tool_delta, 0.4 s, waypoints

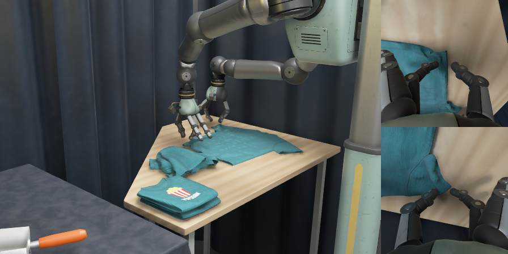R 114 557 1983, -4 100 1, -97 -4 25, 23, tips 0 -22 145, 23 101 131, 0 19 146, -23 103 129. L -7 559 1755, 2 100 -3, -70 4 71, 24, tips 0 23 145, 23 -99 132, 0 -19 146, -23 -100 131. Base. Camera 1353, 0 29 96, 100 -1 0

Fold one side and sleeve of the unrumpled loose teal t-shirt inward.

R495503502500500500501t500501501i500502498m500501500r500500500 L501500503500500500501t500499500i500496496m500499500r500498498 B500500500
